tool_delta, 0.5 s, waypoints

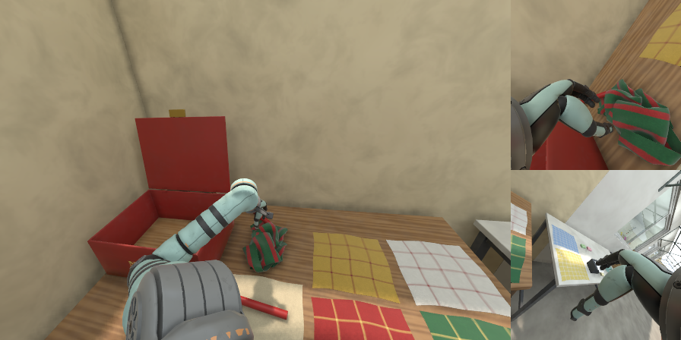R 577 348 -114, 25 96 16, 80 -30 52, 81, tips 13 -10 103, 18 89 104, 3 90 105. L -18 497 566, -6 100 2, -35 0 -94, 44, tips 12 -11 104, 18 -67 105, 3 -68 105. Base. Head 69 26. Camera 1456, -3 46 89, 100 7 0

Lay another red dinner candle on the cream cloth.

R500500500t500500500i500500500m500500500 L461378465503489524501t500500500i500500500m500500500 B500500500
